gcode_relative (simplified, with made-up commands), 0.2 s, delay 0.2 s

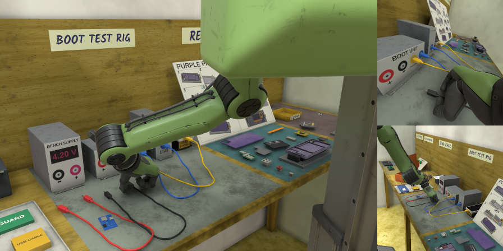R 228 -494 3, 23 -28 -93, -80 -59 -2, 9, tips 17 30 106, 18 64 108, 6 43 74, -10 40 66. Base. Camera 177 257 426, -11 -94 -32, -99 12 0

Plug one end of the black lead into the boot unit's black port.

G91 G1 X-0.2 Y0.1 Z-0.6 A0.0 B0.0 C0.0 S7.6
M100 (thumb) -0.3 2.0 -0.3
M100 (index) 0.2 -1.9 0.2
